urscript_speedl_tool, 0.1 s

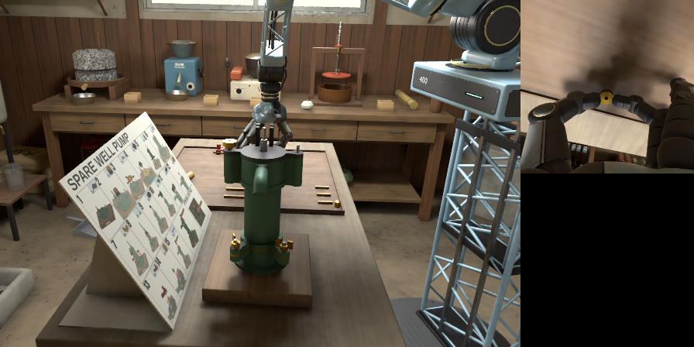R 39 487 1428, 0 100 0, -97 0 -23, 17, tips 0 -23 158, 30 110 168, 0 18 160, -30 111 168. Base. Camera 1392, 1 37 93, 100 -2 0

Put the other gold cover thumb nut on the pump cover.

speedl(in_tool([0.004, 0.000, -0.066, 0.00, 0.00, 0.00]), a=5)
rq_move(250)
set_thumb([0.000, 0.000, 0.000])
set_index([0.000, -0.050, 0.032])
set_middle([0.000, 0.000, 0.000])
set_ring([0.000, -0.026, 0.010])
set_base([0.000, 0.000, 0.00])
